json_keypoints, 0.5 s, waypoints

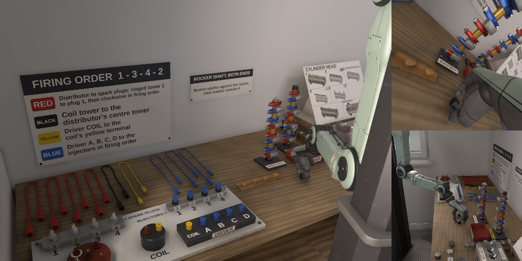R 508 -66 823, 1 -18 -98, 100 5 0, 22, tips 20 28 148, 20 85 150, 8 52 89, -13 48 79. Base. Camera -559 438 1501, 91 -6 -41, -6 -100 2
{"arm": {"points": [506.9, -44.8, 940.7, 487.1, -67.4, 822.7, 528.7, -65.3, 822.6], "thumb": [19.8, 27.7, 148.5], "index": [20.0, 84.8, 149.6], "middle": [7.9, 52.2, 89.2], "ring": [-13.2, 48.3, 79.4]}, "base": [0.0, 0.0, 0.000]}

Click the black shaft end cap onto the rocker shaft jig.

{"arm": {"points": [503.4, 21.1, 905.2, 486.7, -63.5, 819.2, 528.3, -61.3, 819.0], "thumb": [19.8, 27.5, 148.5], "index": [19.9, 84.4, 149.6], "middle": [8.0, 52.3, 89.5], "ring": [-13.1, 48.9, 79.0]}, "base": [-0.2, 0.0, 0.000]}
